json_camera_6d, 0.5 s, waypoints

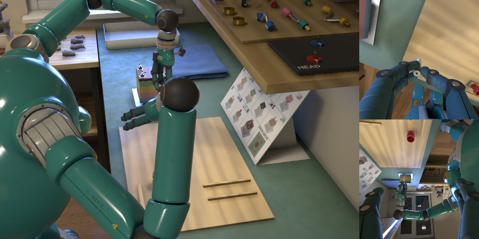R -57 -6 1062, -24 17 95, -95 18 -27, 126, tips 0 -75 146, 12 74 147, -12 74 147. L -61 -114 1522, -10 86 51, 54 47 -70, 1, tips 0 10 145, 12 -7 146, -12 -9 147. Base. Camera 877, 0 -86 -52
{"right": {"position": [-0.057, -0.006, 1.062], "rotation": [0.216, 0.969, -0.120, -0.946, 0.176, -0.273], "gripper": 0.126, "thumb": [0.000, -0.075, 0.146], "index": [0.012, 0.074, 0.147], "middle": [-0.012, 0.074, 0.147]}, "left": {"position": [-0.061, -0.114, 1.522], "rotation": [0.836, -0.205, 0.509, 0.540, 0.471, -0.697], "gripper": 0.001, "thumb": [0.000, 0.010, 0.145], "index": [0.012, -0.007, 0.146], "middle": [-0.012, -0.009, 0.147]}, "base": [0.000, 0.000, 0.000]}

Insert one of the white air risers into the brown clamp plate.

{"right": {"position": [-0.057, -0.006, 1.062], "rotation": [0.216, 0.969, -0.121, -0.946, 0.176, -0.273], "gripper": 0.126, "thumb": [0.000, -0.075, 0.146], "index": [0.012, 0.074, 0.147], "middle": [-0.012, 0.074, 0.147]}, "left": {"position": [-0.064, -0.191, 1.619], "rotation": [0.641, -0.297, 0.708, 0.760, 0.375, -0.530], "gripper": 0.000, "thumb": [0.000, 0.007, 0.144], "index": [0.012, -0.006, 0.145], "middle": [-0.012, -0.004, 0.145]}, "base": [0.000, 0.000, 0.000]}
